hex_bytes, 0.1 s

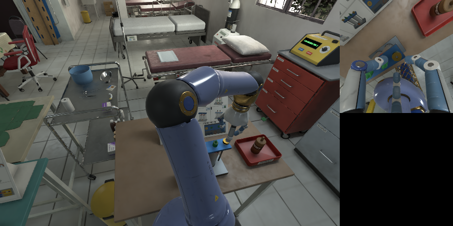R 250 520 422, 0 100 1, 60 1 -80, 44, tips 0 -30 147, 26 15 146, -25 15 146. Base. Camera 761, 0 69 73, 100 0 0

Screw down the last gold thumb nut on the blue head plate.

7FA7FE79E800800800A73800800800800800800800800800800800800
